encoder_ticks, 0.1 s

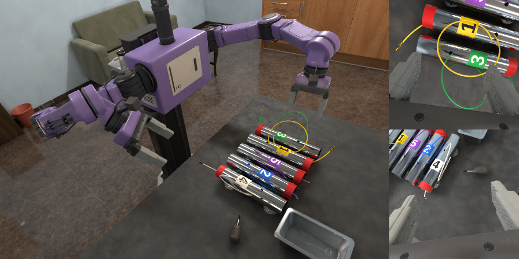R joints 100 111 109 124 93 86 -44, 411 -394 308, 58 40 -71, 57 -82 0, 94. L joints 103 20 84 62 81 101 -76, 614 59 208, 2 -26 -97, -100 -6 0, 83. Torso joints 695. Base. Camera 801 -639 737, -55 52 -65, 76 64 -13
3184,3310,3286,3453,3105,3025,1547,94,3225,2274,3009,2758,2964,3201,1187,83,695,0,0,2048

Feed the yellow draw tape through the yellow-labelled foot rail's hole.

3185,3310,3287,3454,3105,3025,1548,94,3280,2365,3016,2875,2970,3245,1203,94,695,0,0,2048
